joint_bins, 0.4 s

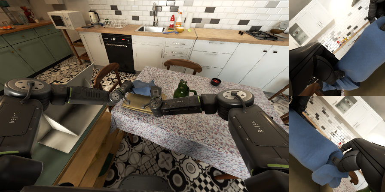R joints 82 22 -114 98 -7 -76 109, 623 -34 75, 68 -4 -74, 74 7 67, 0, tips 22 46 99, 17 62 105, 2 43 108, -11 44 102, -23 45 92. L joints 92 38 -126 95 148 40 -46, 652 112 80, 62 -26 -74, -68 29 -67, 3, tips 13 -24 103, 18 -40 105, 3 -40 107, -11 -40 103, -23 -40 92. Torso joints 666. Base. Head 3 46. Camera 135 3 537, 69 4 -72, 5 -100 0

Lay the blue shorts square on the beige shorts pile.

120 125 123 133 118 114 134 0 128 128 128 128 128 128 128 128 128 128 128 128 128 128 128 125 130 128 131 124 134 127 1 128 128 128 128 128 128 128 128 128 128 128 128 128 128 128 127 128 128 128 128 128
